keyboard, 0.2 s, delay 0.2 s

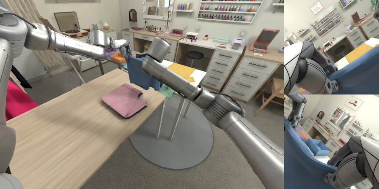R 66 290 645, 4 90 44, 7 -44 90, 4, tips 17 40 135, 25 60 136, 6 61 135, -11 55 131. L -88 291 744, 29 90 33, -59 44 -68, 4, tips 16 -36 135, 29 -55 136, 7 -58 135, -11 -55 131. Base. Camera 1353, 0 65 76, 100 0 0

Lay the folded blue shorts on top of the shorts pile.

R> a14 f1 w8 e2 x4 L> a9 f1 w15 e3 x4
